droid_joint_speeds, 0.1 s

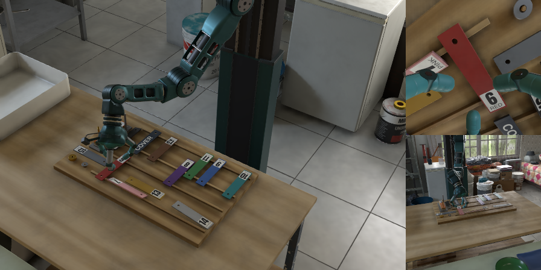R joints 27 33 75 30 -81 133, 567 -184 59, -1 0 -100, -92 -39 1, 52, tips 0 -34 139, 30 17 138, -30 17 139. Torso joints 720. Base. Camera 1652 707 1326, -69 -35 -64, -48 88 3

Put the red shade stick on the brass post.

[-0.01, -0.04, -0.33, 0.03, 0.32, -0.18, 0.65, 0.000, 0.000, 0.000, 0.000, 0.000, 0.000, 0.000, 0.000, 0.000, -0.001, 0.000, 0.000, 0.00]
